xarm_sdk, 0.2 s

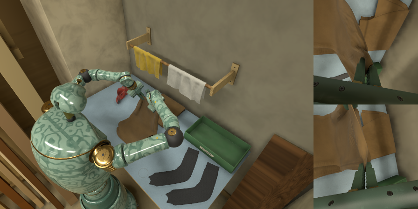R 544 -130 263, 41 25 -87, 91 -9 40, 5. L 557 15 261, 36 -33 -87, 91 -9 41, 6. Base. Camera -117 -703 1158, 53 47 -70, 64 -77 -2
right.set_servo_cartesian([543.7, -130.4, 263.1, 155.1, -15.6, 91.3])
right.set_gripper_position(38)
left.set_servo_cartesian([557.5, 14.7, 261.0, 154.9, 15.4, 77.1])
left.set_gripper_position(45)
base.move(0.0, 0.0, 0.0)

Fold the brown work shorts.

right.set_servo_cartesian([562.6, -133.5, 248.0, 154.7, -15.2, 90.9])
right.set_gripper_position(0)
left.set_servo_cartesian([576.7, 14.1, 246.0, 154.7, 15.4, 77.2])
left.set_gripper_position(31)
base.move(0.1, 0.1, 0.0)
